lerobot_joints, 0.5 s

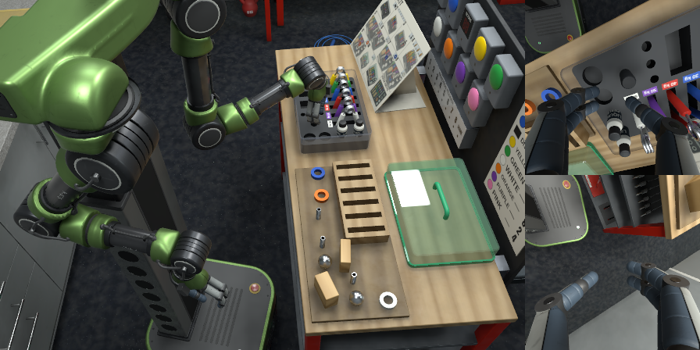R joints 3 -50 138 0 -108 0, 170 -225 957, 35 -2 -94, 94 -4 35, 40, tips 0 -29 145, 12 28 146, -12 28 146. L joints 37 -11 118 -23 -74 -140, 344 468 972, 3 -2 -100, 23 97 -1, 36, tips 0 27 145, 12 -26 147, -12 -26 147. Torso joints 768. Base. Camera 468 -673 2077, -18 60 -78, 98 21 -6
{"right_j1.pos": 2.7, "right_j2.pos": -49.9, "right_j3.pos": 138.0, "right_j4.pos": 0.0, "right_j5.pos": -107.7, "right_j6.pos": 0.0, "right_grip.pos": 31, "right_thumb_x.pos": 0.0, "right_thumb_y.pos": -29.1, "right_thumb_z.pos": 145.3, "right_index_x.pos": 11.5, "right_index_y.pos": 27.7, "right_index_z.pos": 146.3, "right_middle_x.pos": -11.5, "right_middle_y.pos": 27.7, "right_middle_z.pos": 146.3, "left_j1.pos": 37.3, "left_j2.pos": -11.5, "left_j3.pos": 118.0, "left_j4.pos": -23.4, "left_j5.pos": -74.5, "left_j6.pos": -139.7, "left_grip.pos": 29, "left_thumb_x.pos": 0.0, "left_thumb_y.pos": 26.9, "left_thumb_z.pos": 145.4, "left_index_x.pos": 11.5, "left_index_y.pos": -26.1, "left_index_z.pos": 146.6, "left_middle_x.pos": -11.5, "left_middle_y.pos": -26.1, "left_middle_z.pos": 146.6, "t1.pos": 768.5, "forward.pos": 0.0, "left.pos": 0.0, "turn_left.pos": 0.0}

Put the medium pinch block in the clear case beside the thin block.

{"right_j1.pos": 2.8, "right_j2.pos": -49.9, "right_j3.pos": 138.0, "right_j4.pos": 0.0, "right_j5.pos": -107.7, "right_j6.pos": -0.1, "right_grip.pos": 32, "right_thumb_x.pos": 0.0, "right_thumb_y.pos": -28.9, "right_thumb_z.pos": 144.9, "right_index_x.pos": 11.5, "right_index_y.pos": 28.0, "right_index_z.pos": 146.4, "right_middle_x.pos": -11.5, "right_middle_y.pos": 28.0, "right_middle_z.pos": 146.4, "left_j1.pos": 9.0, "left_j2.pos": -18.7, "left_j3.pos": 123.3, "left_j4.pos": -25.8, "left_j5.pos": -71.2, "left_j6.pos": -136.3, "left_grip.pos": 28, "left_thumb_x.pos": 0.0, "left_thumb_y.pos": 26.8, "left_thumb_z.pos": 145.6, "left_index_x.pos": 11.5, "left_index_y.pos": -26.4, "left_index_z.pos": 146.5, "left_middle_x.pos": -11.5, "left_middle_y.pos": -26.4, "left_middle_z.pos": 146.6, "t1.pos": 768.5, "forward.pos": 0.1, "left.pos": 0.0, "turn_left.pos": 0.0}
